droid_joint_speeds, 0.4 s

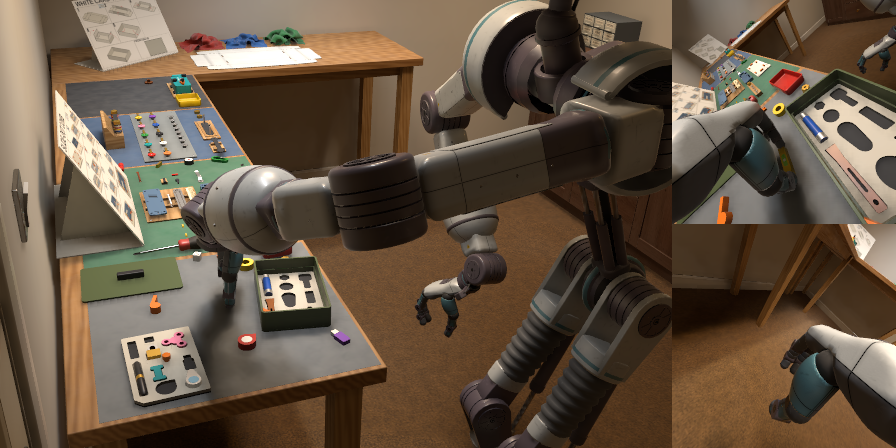R joints 11 63 -86 110 -23 -82 160, 74 -415 515, 0 -1 -100, 50 -86 1, 60, tips 21 18 153, 30 98 155, 6 98 154. L joints 107 16 -112 84 116 -41 -48, 666 -150 873, 2 6 -100, 18 98 6, 28, tips 21 -25 153, 22 -92 155, 9 -54 84. Torso joints 500. Base. Camera 806 1131 1676, -24 -86 -45, -97 26 2

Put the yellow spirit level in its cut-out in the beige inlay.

[0.00, 0.00, 0.00, 0.00, 0.00, 0.00, 0.00, 0.50, 0.000, 0.000, 0.000, 0.000, 0.000, 0.000, 0.000, 0.000, 0.000, 0.04, 0.02, 0.03, 0.04, 0.00, -0.03, 0.04, 0.89, 0.000, 0.000, 0.000, 0.000, 0.000, 0.000, 0.000, 0.000, -0.008, 0.000, 0.000, 0.000, 0.000]
